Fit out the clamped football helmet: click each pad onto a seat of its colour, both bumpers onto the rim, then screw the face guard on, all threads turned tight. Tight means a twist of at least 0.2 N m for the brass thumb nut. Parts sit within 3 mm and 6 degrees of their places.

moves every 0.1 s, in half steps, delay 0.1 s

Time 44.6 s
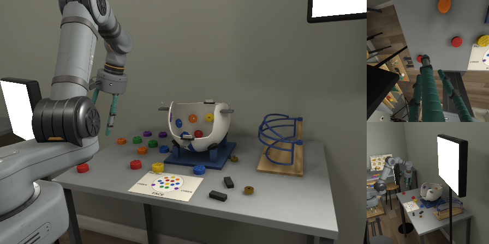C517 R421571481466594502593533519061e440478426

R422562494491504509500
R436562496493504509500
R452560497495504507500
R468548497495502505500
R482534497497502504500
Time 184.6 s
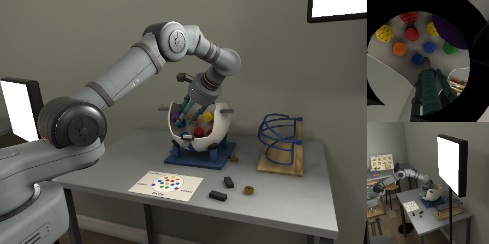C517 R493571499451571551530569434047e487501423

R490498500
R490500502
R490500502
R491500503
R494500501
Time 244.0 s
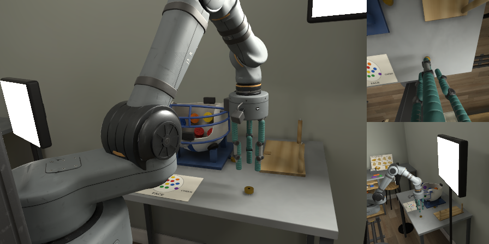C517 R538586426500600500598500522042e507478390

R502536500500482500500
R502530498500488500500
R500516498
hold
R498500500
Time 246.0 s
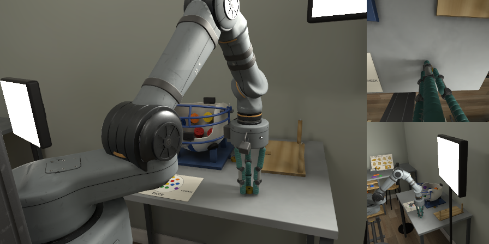C517 R538605426499600500593501538025e514487396

hold
hold
hold
hold
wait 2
R500480500
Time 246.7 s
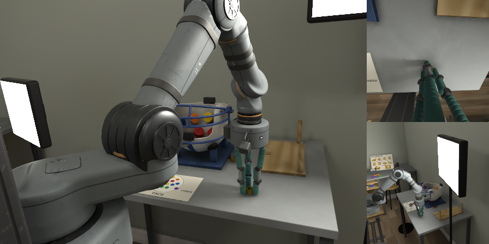C517 R538605426499600500593501538024e514487396

R500460502500498500500
R497438508500496500500
R494424515498492500500
R488412524498490502500
R487406532498488502500
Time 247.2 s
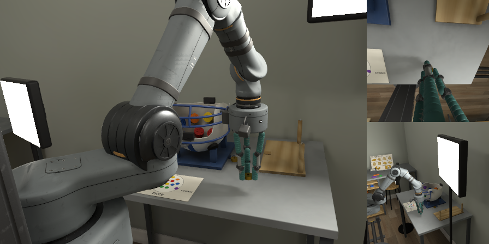C517 R538593427500600500591500541024e509481393

R484406538498488502500
R481408544498488500500
R480410548498486500500
R480410552498486502500
R477414555500486502500
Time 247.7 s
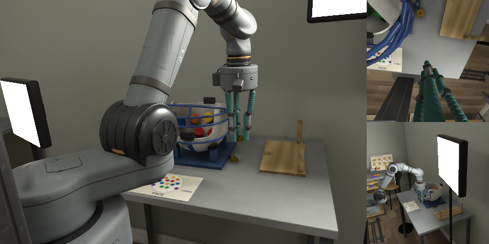C517 R533567438499600499586501552024e500476393

R474420561500484502500
R471428566500482500500
R464442575498480500500
R455470582498480500500
R446502585500480500500
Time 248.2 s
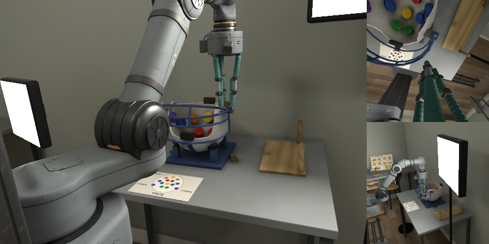C517 R526546455498600498576503565024e497481407

R444532576502480500500
R443554566502480498500
R446566558502480498500
R447572555502482500500
R454570546504484501500
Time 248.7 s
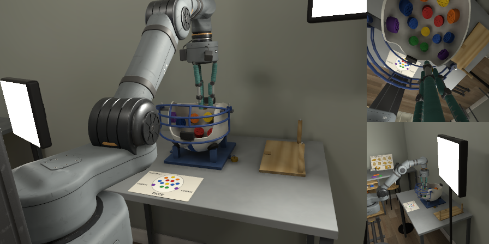C517 R511555475499600498563502578024e490490423

R462562537504484499500
R476548525504486499500
R486534514502488500500
R495518505502494500500
hold
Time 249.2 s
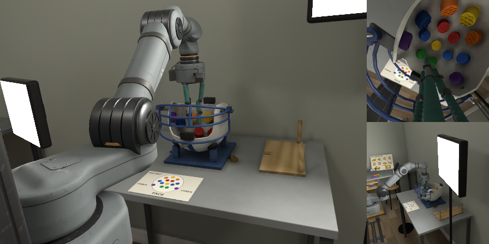C517 R502570484499600499551501586024e486494428

hold
hold
hold
R500494500e504500501
R500482500e504488501
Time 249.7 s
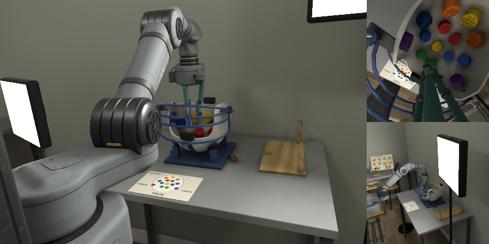C517 R502571484499600500551500586024e486494427

R500470500e502472500
R498458500e500462500
R498450500e498458502
R500450500e498458502
R500458500e500460502
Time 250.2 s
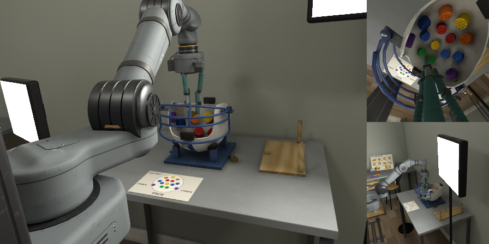C517 R502560484499600500551500586024e486486427

R502462500e500462500
R502464500e502464500
R500462500e502462500
R500460500e500458500
R500458500e500458500
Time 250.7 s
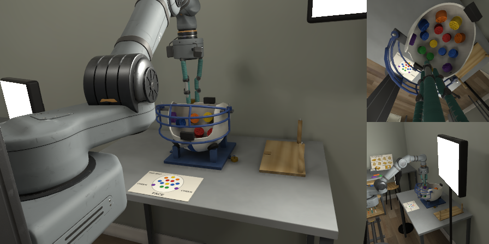C517 R502549484499600500551500586024e486476427

R500460500e500460500
R500460500e500460500
R500460500e500460500
R500460500e500460500
R500462500e500460500
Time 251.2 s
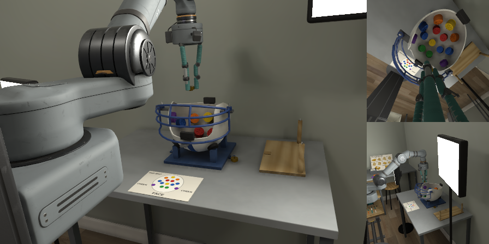C517 R502538484499600500551500586024e486464427

R500466500e500460500
R500474500e502464500
R500486500e502480500
hold
hold
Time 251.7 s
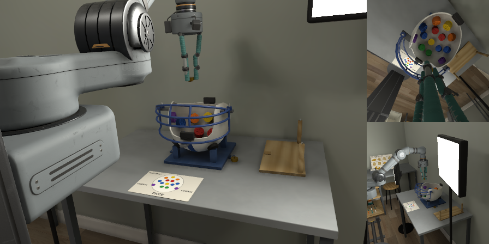C517 R502531484500600500551500586024e487455427

hold
hold
R489496504500494500500
R478494511500488500500
R467496517500482500500
R462500522500476500500
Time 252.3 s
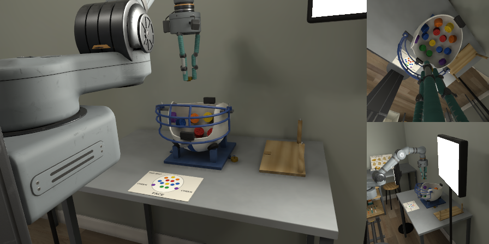C517 R500530485499600500547500588024e485455428

R456506526500472500500
R453510529500468500500
R449514529500466500500
R449518529500468500500
R451524529500468500500
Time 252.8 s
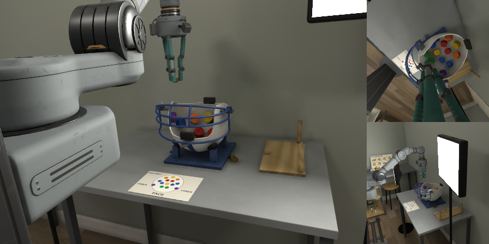C517 R488532492499600499521501598024e478459435

R455526527502468500500
R460528524502472500500
R469526517502478500500
R480520511502484500500
R491516507500488500500
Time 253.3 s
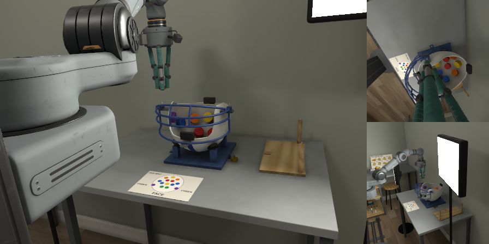C517 R477539498499600499495501600024e470465441

R497508504500494500500
hold
R500500498
hold
R500502500
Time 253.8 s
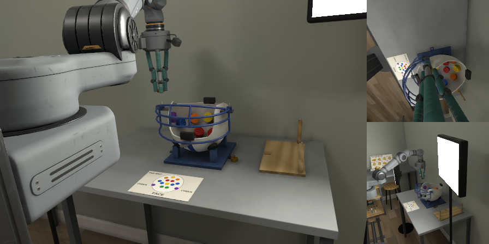C517 R475542500499600500488500599024e470466441

R500514500500498500500
R500526500
R500528500
R500526500
R500520500
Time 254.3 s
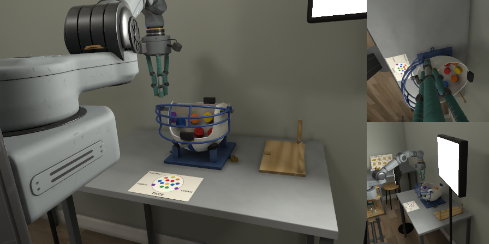C517 R475547500499600500487500599024e470468442

R500514500
R500510500
R500508500
R500508500
R500508500
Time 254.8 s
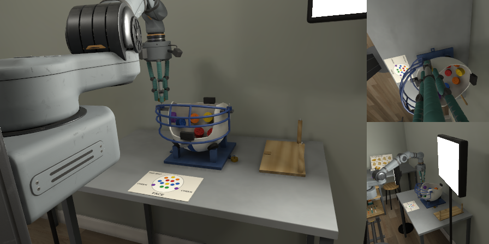C517 R475550500499600500487500599024e471469442

R500508498
R500506498
R498504498
hold
hold
R498504498500544500506
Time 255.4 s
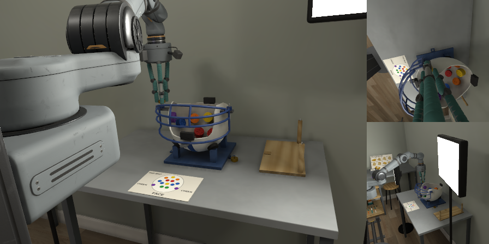C517 R475552500499600500487500599024e471470442

R498504498500588500500e504512501
R498504500498602500500
R500504500500602502500
R500504500500602500500
R500504498500604500500
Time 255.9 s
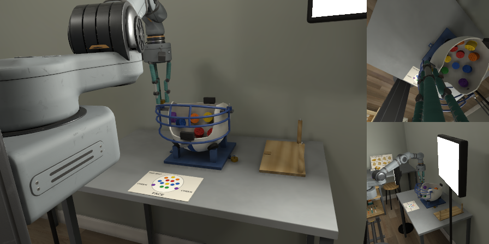C517 R475552500500600500562500578025e471471441

R500504498500604502500
R500504498500602502500
R500502498500604502500
R500502498498604502500
R500502498498604502500e504514501
